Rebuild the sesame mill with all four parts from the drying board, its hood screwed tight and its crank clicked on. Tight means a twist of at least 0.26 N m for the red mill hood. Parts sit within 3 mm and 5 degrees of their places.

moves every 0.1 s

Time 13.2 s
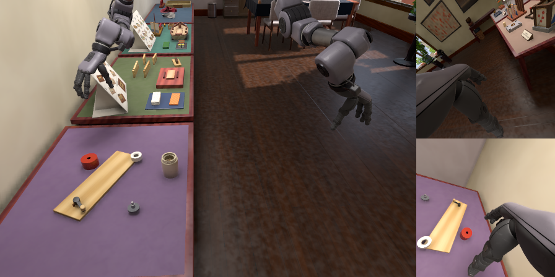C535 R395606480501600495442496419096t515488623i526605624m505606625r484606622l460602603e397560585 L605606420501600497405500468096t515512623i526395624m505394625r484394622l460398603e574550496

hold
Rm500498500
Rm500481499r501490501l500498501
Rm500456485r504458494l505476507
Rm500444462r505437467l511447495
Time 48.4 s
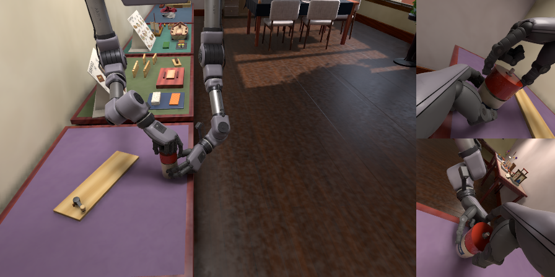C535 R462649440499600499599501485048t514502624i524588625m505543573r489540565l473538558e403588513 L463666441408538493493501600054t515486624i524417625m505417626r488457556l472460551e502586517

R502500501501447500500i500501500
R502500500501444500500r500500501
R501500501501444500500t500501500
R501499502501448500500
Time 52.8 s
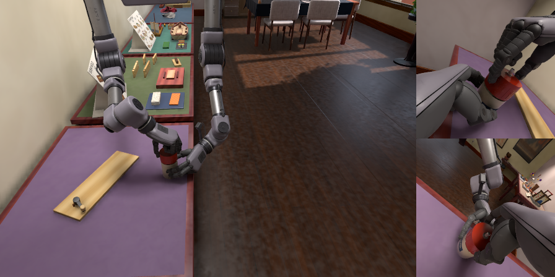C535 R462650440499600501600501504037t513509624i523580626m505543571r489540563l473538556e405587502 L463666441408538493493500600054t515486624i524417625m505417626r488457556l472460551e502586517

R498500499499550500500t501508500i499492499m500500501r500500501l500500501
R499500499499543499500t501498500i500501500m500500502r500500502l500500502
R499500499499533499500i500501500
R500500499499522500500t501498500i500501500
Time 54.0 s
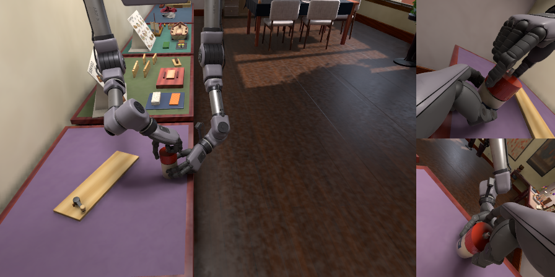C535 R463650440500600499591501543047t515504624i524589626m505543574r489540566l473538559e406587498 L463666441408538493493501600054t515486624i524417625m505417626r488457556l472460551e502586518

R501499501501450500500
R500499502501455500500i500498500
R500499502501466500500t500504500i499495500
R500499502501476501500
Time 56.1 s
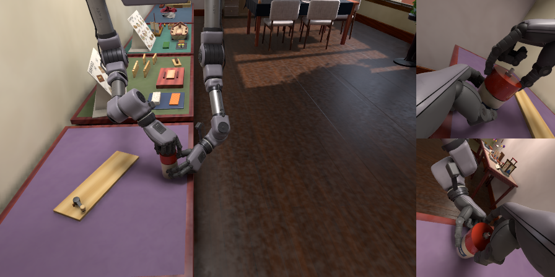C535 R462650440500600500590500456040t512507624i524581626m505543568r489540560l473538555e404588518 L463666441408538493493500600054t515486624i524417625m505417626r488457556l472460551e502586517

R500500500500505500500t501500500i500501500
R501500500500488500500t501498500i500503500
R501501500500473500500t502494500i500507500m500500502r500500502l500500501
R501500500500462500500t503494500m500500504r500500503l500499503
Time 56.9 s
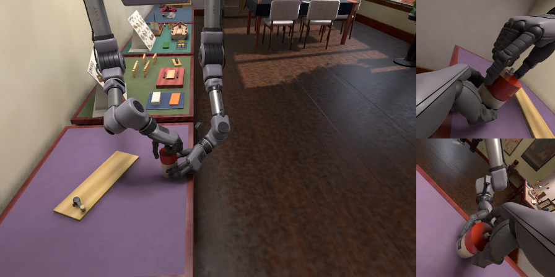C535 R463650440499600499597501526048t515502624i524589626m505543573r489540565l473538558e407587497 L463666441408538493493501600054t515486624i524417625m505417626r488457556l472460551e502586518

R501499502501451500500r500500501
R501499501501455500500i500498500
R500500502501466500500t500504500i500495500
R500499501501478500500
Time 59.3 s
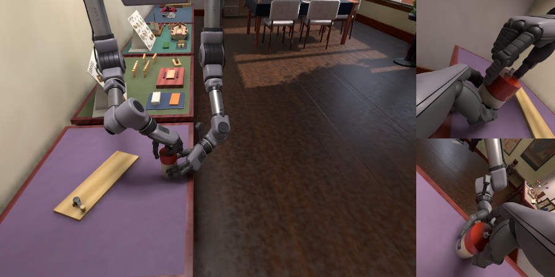C535 R463650440499600499594501534048t515502624i524589626m505543574r489540566l473537559e407587497 L463666441408538493493501600054t515486624i524417625m505417626r488457556l472460551e502586517

R501499502501450500500
R501499502501457500500i500498500
R500500502501467500500t500504500i499495500
R500500501501477501500
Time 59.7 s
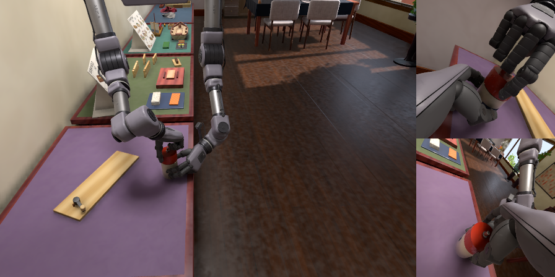C535 R463650441501600499556500583045t515504624i524587626m505543574r489540566l473537559e414582484 L463666441408538493493501600054t515486624i524417625m505417626r488457556l472460551e502586517

R500500501500488501500t500504500i499495500
R501499500500496500500t500499500i499495500
Ri499495500
Ri499495500
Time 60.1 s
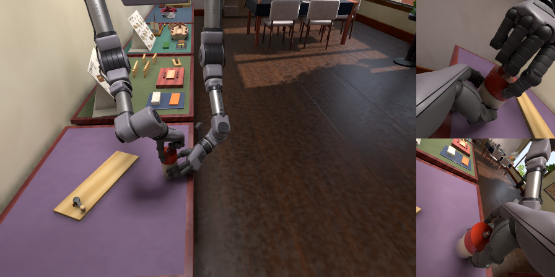C535 R463650441500600500547500588042t515505624i524581626m505543574r489540566l473537559e416581482 L463666441408538493493501600054t516486624i524417625m505417626r488457556l472460551e502586517

R500500499500501500500t501508500i500493499
R499500499500507500500t501522499i498481497m500500497r500500497l500500498
R499500499500516500500t502534495i497469492
R499501499500527500500t503535494i497467490m500500497r500500497l500500497
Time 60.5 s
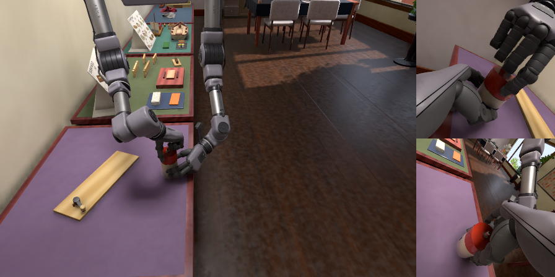C535 R463650441500600500559500580037t513509624i523579626m505543571r489540563l473537558e414582483 L463666441408538493493501600054t516486624i524417625m505417626r488457556l472460551e502586517

R500501499500536500500t505535493i497465489m500500497r500500497
R499501499500545500500m500500497l500500498
R499501499500550500500m500500497r500500497l500500498
R498501499500554500500m500500497r500500497l500500498 Lt504455484i499525496m499524494
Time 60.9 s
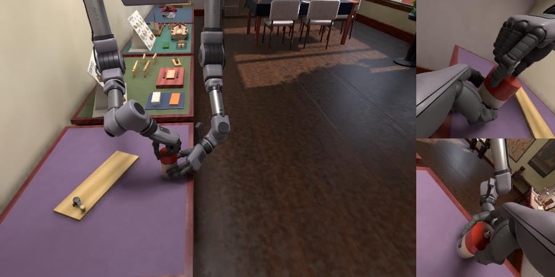C535 R463650440499600500596501527037t512509624i523579625m505543568r489540560l473537555e407587496 L463666441408538493493501600054t516486624i524417625m505417626r488457556l472460551e502586517

R498500499499553500500t505526497i498473494r500500498
R499500500499548500500t501509500i499491499m500500501r500500501l500500501
R499500500499542500500t500499500i500501500r500500502
R499500499499532500500
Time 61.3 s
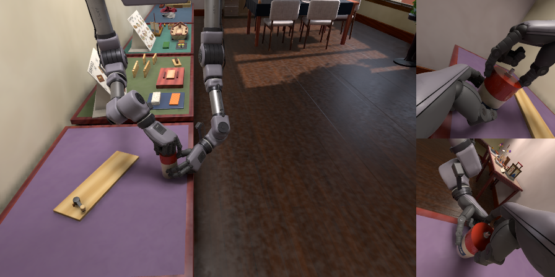C535 R462650440499600500592501462040t512507624i524581626m505543568r489540560l473537556e404588514 L463666441408538493493501600054t515486624i524417625m505417626r488457556l472460551e502586517

R499500499499521500500i500501500
R500500500500505500500t500499500
R501500501500489500500t500498500i500502500
R501500500500473500500t502494500i501508500m500500502r500500502l500500501
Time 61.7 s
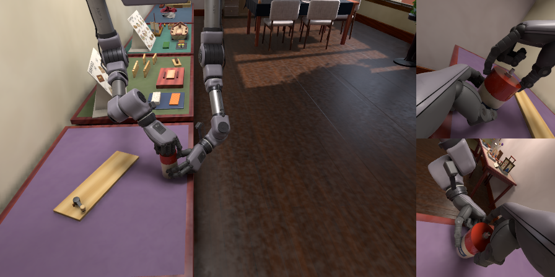C535 R462650440500600500590500457042t512506624i524582626m505543568r489540561l473538556e404588517 L463666441408538493493501600054t515486624i524417625m505417626r488457556l472460551e502586517

R501501500500463500500t502496500m500500504r500500503l500500502
R501500500500454500500t502498500i500505500m500500504r500500504l500500503
R502500501500449500500t501502500m500500504r500500503
R502499501501446500500t501502500i500499500r500500502l500500502
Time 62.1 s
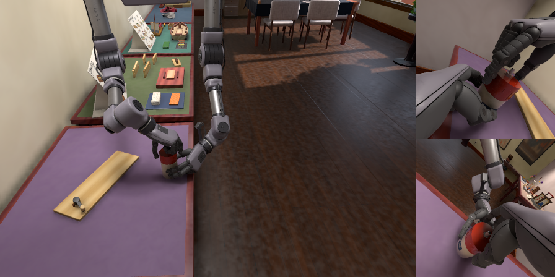C535 R463651440500600499596501527048t514503624i524589626m505543573r489540565l473537559e405587502 L463666441408538493493501600054t515486624i524417625m505417626r488457556l472460551e502586517

R501499501501446500500
R501499501501451500500r500500501
R501500502501457500500t501501500i500498500
R501499502501467500500t501505500i500495500
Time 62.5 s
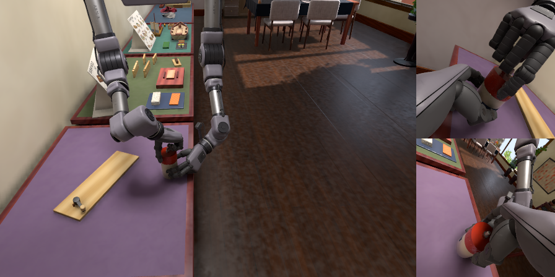C535 R463651441500600499560500580046t515504624i524588626m505543574r489540566l473537559e413583486 L463666441408538493493501600054t515486624i524417625m505417626r488457556l472460551e502586517

R500499501501478500500
R500500500500495501500t500505500i500495500
R500500500500511501500t500499500i500495500
R500500500500526500500i500495500
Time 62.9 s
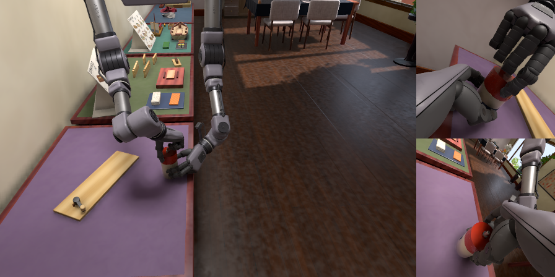C535 R463650441500600499559501581041t515507624i524582626m505543574r489540566l473537559e414582483 L463666441408538493493501600054t515486624i524417625m505417626r488457556l472460551e502586517

R499501499500537500500i500499500
R499501499500545500500t500513500i499489499m500500499r500500499l500500499
R499501499500550500500t501527497i498476495m500500497r500500497l500500497
R499501499500552500500t502537494i497466491
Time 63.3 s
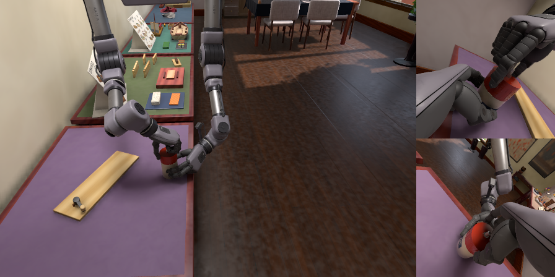C535 R463651440499600500596501527038t513509624i523580625m505543572r489540564l473538558e407586496 L463666441408538493493501600054t515486624i524417626m505417626r488457556l472460551e502586517

R498500499499553499500t503527497i498475495l500500499
R498500499499549499500t502508500i499492499m500500501r500500501l500500501
R499500499499542500500t502498500i500501500m500500502r500500502l500500502
R499500499500533500500t502498500i500501500
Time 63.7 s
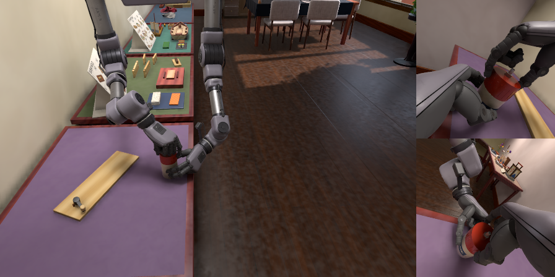C535 R462650440499600500592501462040t514507624i524581626m505543573r489540565l473537558e404588514 L463666441408537493493501600054t515486624i524417626m505417626r488457556l472460551e502586517

R500500499500522500500t501498500i500501500
R500500499499504500500i500501500
R501500500499488500500t500497500i500503500
R501500501500473500500t500496500
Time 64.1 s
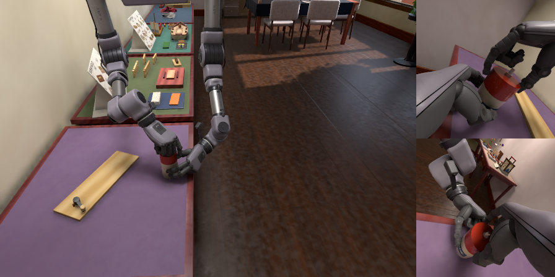C535 R462650440500600500591500458043t514505624i524583626m505543573r489540565l473537559e404588517 L463666441408538493493501600054t515486624i524417626m505417626r488457556l472460551e502586517

R501500501500463500500t500497500i500503500
R501500500500455500500t501499500i501504500m500500501r500500501
R501500501501450500500t501501500l500500501
R501500501501446500500
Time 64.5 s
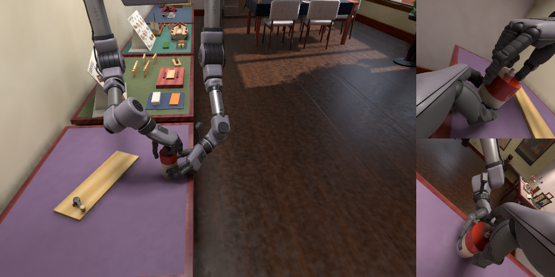C535 R463651440500600499596500526048t515503624i524588626m505543574r489540566l473537559e405587502 L463666441408538493493501600054t515486624i524417626m505417626r488457556l472460551e502586517

R501500501501446500500t500502500i500501500
R501499501501450500500
R501499501501457500500i500498500
R501499502501467500500t500504500i499495500
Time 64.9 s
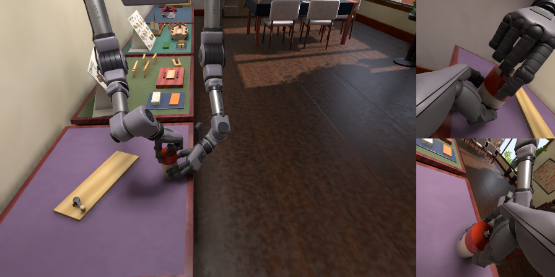C535 R463651441500600499559500580046t515504624i524587626m505543574r489540566l473538560e412583485 L463666441408538493493501600054t515486624i524417626m505417626r488457556l472460551e502586517

R500499502501477500500
R500500501500488501500t500504500i499495500
Rt500504500i499495500
Rt500499500i499495500
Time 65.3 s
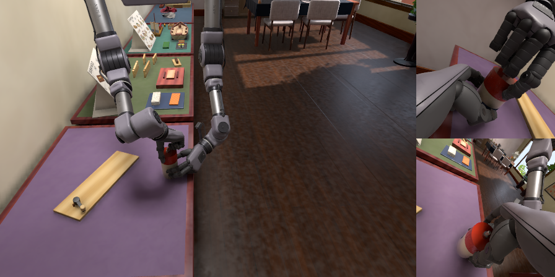C535 R463651441500600499546501589041t515507624i524582626m505543574r489540566l473538560e416581482 L463666441408538493493501600054t515486624i524417626m505417626r488457556l472460551e502586517

Rt501500500i500499500
R500500500500501500500t501513500i499487499m500500499r500500499l500500499
R500500499500505500500t501528497i498475495m500500497r500500497l500500497
R500500499500512500500t501536494i497467491
R500500499500520500500t502535494m500500497r500500497
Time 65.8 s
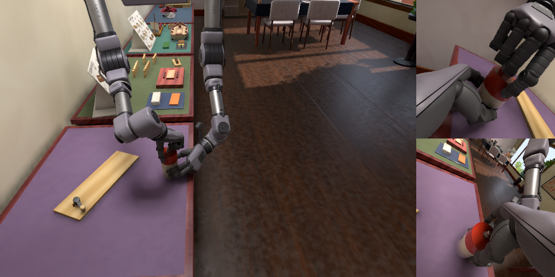C535 R463651441500600500553501585037t513509624i523580626m505543572r489540564l473538557e415582483 L463666441408538493493501600054t515486624i524417626m505417626r488457556l472460551e502586517

R500500499500526500500t505536493i497466490m500500497r500500497l500500498
R500500499500529500500t507535493i497466490m500500497l500500498
R500500499500529499500t508535493m500500497r500500497l500500498
R500500499499526499500m500500497r500501497l500500498
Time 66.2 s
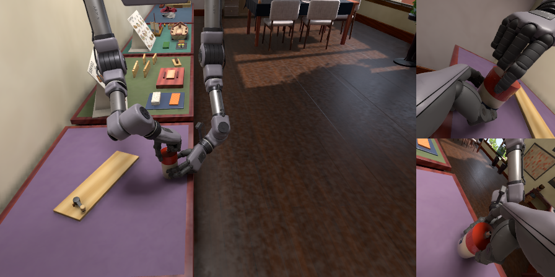C535 R463651440499600500582500558036t511510624i523580626m505543568r489540560l473538555e409585490 L463666441408537493493500600054t515486624i524417626m505416626r488457556l472460551e502586517

R500500499499524500500
R500500499500522500500t509535493m500500497r500501497l500501498
R500500499500521500500
R500500499500520499500
